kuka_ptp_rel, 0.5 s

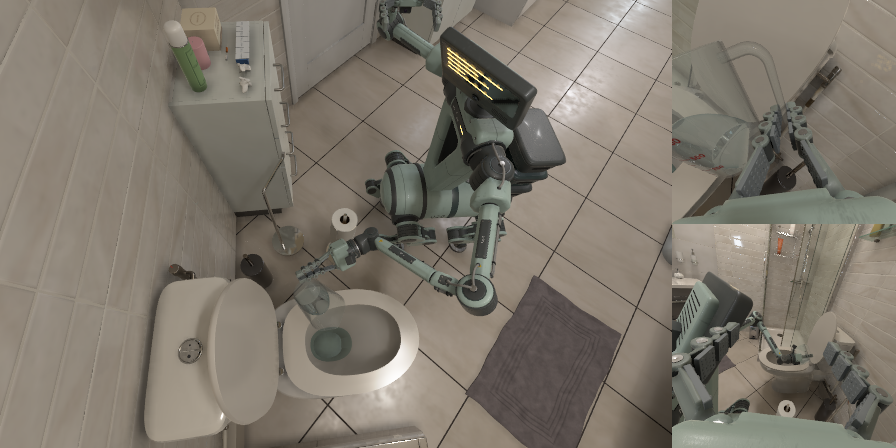R joints 74 59 -12 126 -45 58 0, 320 -83 1039, 8 99 -7, 100 -8 -4, 116. L joints 90 72 -121 119 -19 -73 -18, 630 421 609, 91 40 -10, 35 -62 70, 9. Torso joints 48. Camera 575 661 1518, -6 -41 -91, -100 7 3

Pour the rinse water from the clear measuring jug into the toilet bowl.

L: PTP_REL {A1 -2.90, A2 5.29, A3 2.44, A4 1.27, A5 -6.52, A6 2.25, A7 17.34}
L: GRIP(0.0)
